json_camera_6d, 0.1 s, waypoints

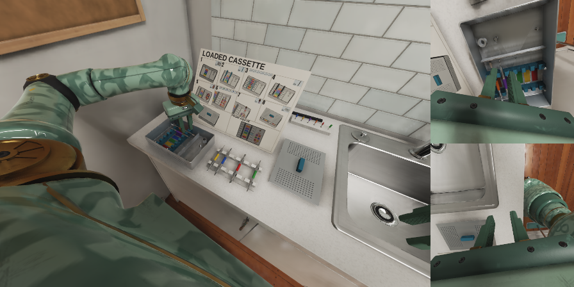R 358 155 256, 1 64 77, -41 70 -58, 30. L -110 -61 550, -1 64 77, -85 40 -34, 20. Base. Head 34 50. Camera 465, 0 -64 -77
{"right": {"position": [0.358, 0.155, 0.256], "rotation": [0.913, 0.310, -0.264, -0.407, 0.703, -0.584], "gripper": 0.030}, "left": {"position": [-0.110, -0.061, 0.550], "rotation": [0.526, 0.657, -0.540, -0.851, 0.402, -0.339], "gripper": 0.020}, "base": [0.000, 0.000, 0.000], "head": [0.587, 0.874]}

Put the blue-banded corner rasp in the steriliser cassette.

{"right": {"position": [0.358, 0.154, 0.256], "rotation": [0.917, 0.304, -0.256, -0.398, 0.704, -0.589], "gripper": 0.030}, "left": {"position": [-0.067, -0.038, 0.534], "rotation": [0.255, 0.743, -0.619, -0.967, 0.192, -0.168], "gripper": 0.020}, "base": [-0.001, 0.000, 0.000], "head": [0.587, 0.874]}
